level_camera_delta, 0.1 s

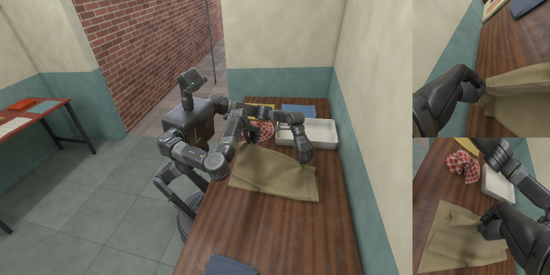R 139 780 1000, -1 98 -18, 66 14 73, 0, tips 16 47 122, 16 59 125, 3 54 124, -12 52 122, -28 53 109. L 379 829 856, 8 99 -15, -3 15 99, 0, tips 15 -47 121, 19 -57 125, 3 -53 124, -12 -50 121, -27 -52 109. Base. Camera 986, -8 58 81, 99 13 0

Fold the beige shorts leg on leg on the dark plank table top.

R497494493502501500500t504525485i503480492m501493497r500499499 L500497495502500499500t504475486i500519492m501506496r500499500l500500500 B500500500
